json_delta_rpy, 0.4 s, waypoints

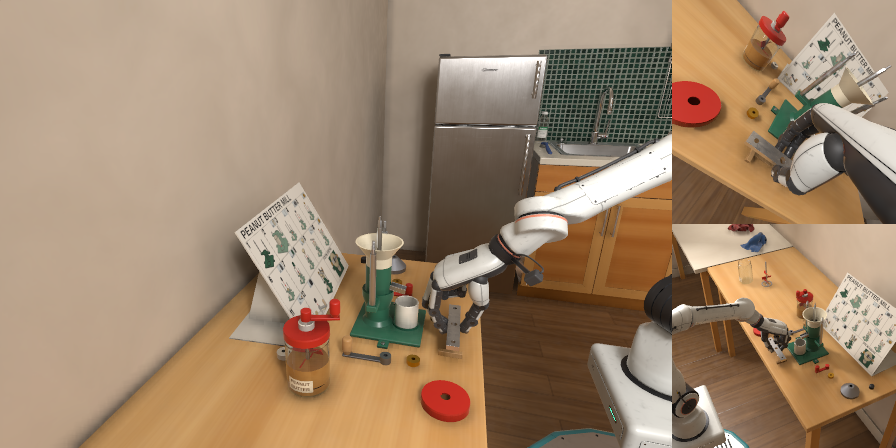R 529 126 50, 0 -14 -99, 100 0 0, 21, tips 21 46 176, 34 87 178, 9 88 178, -14 58 82, -30 59 74. Base. Camera 545 945 568, 28 -90 -34, -96 -29 -1

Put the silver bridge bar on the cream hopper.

{"arm": {"position": {"x": 14.8, "y": -1.7, "z": 87.4}, "rotation": {"roll": 0.0, "pitch": 0.2, "yaw": 0.0}, "grip": 0.04, "thumb": {"thumb_x": 1.4, "thumb_y": 19.9, "thumb_z": -6.1}, "index": {"index_x": -2.1, "index_y": -10.4, "index_z": -3.0}, "middle": {"middle_x": -0.1, "middle_y": -9.7, "middle_z": -3.9}, "ring": {"ring_x": -0.1, "ring_y": 2.1, "ring_z": -2.6}, "little": {"little_x": 0.1, "little_y": 0.6, "little_z": -2.0}}}
